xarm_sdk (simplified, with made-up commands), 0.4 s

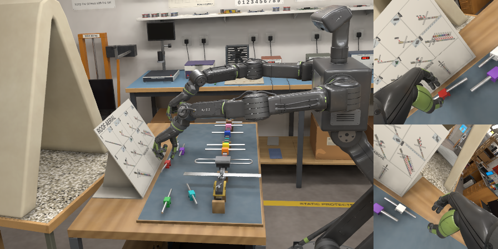R 707 -140 124, -1 0 -100, 100 3 -1, 32, tips 14 23 125, 23 70 125, 6 70 125, -10 40 66, -22 39 59. L 710 146 62, 0 0 -100, -100 9 0, 28, tips 15 -25 124, 24 -69 125, 6 -68 125, -10 -40 66, -21 -39 59. Base. Camera 379 1609 683, 15 -94 -31, -99 -14 -5
right.set_servo_cartesian([706.8, -140.4, 123.7, -179.5, -0.2, 91.5])
right.set_gripper_position(287)
right.move_thumb(14.4, 22.8, 124.7)
right.move_index(23.3, 70.4, 125.4)
right.move_middle(6.2, 70.2, 125.0)
right.move_ring(-9.5, 39.8, 66.4)
right.move_little(-21.6, 39.1, 59.2)
left.set_servo_cartesian([710.0, 146.5, 62.0, 180.0, 0.2, -95.2])
left.set_gripper_position(252)
left.move_thumb(15.0, -24.9, 124.4)
left.move_index(23.7, -68.6, 125.4)
left.move_middle(5.7, -68.2, 124.8)
left.move_ring(-9.7, -40.2, 66.0)
left.move_little(-21.4, -39.4, 59.3)
base.move(0.0, 0.0, 0.0)

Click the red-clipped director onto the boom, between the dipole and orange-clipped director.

right.set_servo_cartesian([706.8, -140.2, 123.6, -179.5, -0.3, 91.5])
right.move_thumb(14.5, 22.8, 124.7)
right.move_ring(-9.6, 39.8, 66.6)
right.move_little(-21.4, 39.1, 59.3)
left.set_servo_cartesian([708.6, 145.2, 62.2, 180.0, 0.2, -95.2])
left.set_gripper_position(253)
left.move_thumb(15.2, -24.6, 124.3)
left.move_index(23.7, -68.4, 125.6)
left.move_middle(5.7, -68.1, 124.8)
left.move_ring(-9.7, -40.2, 66.2)
left.move_little(-21.2, -39.2, 59.8)
base.move(0.0, -0.1, 0.0)
